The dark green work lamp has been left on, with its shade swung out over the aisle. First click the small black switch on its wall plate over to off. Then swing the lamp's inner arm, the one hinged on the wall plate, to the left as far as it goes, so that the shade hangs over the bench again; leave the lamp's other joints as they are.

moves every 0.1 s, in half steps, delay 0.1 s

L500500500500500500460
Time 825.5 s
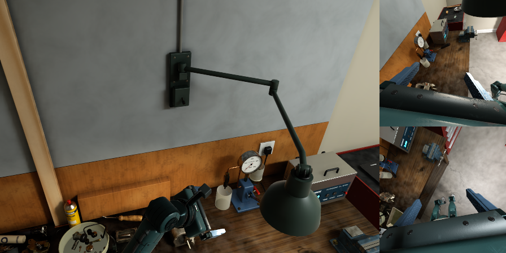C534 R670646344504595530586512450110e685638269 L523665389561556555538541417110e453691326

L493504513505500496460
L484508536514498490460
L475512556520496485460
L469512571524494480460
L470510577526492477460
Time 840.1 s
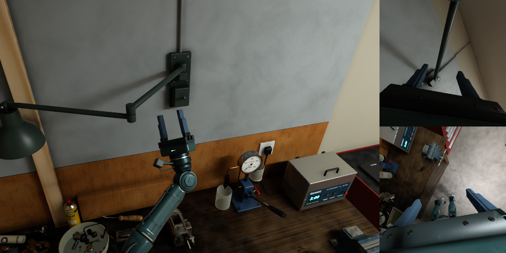C534 R670646344504595530586512450110e685638269 L486621447473421555577448464070e464695360

done
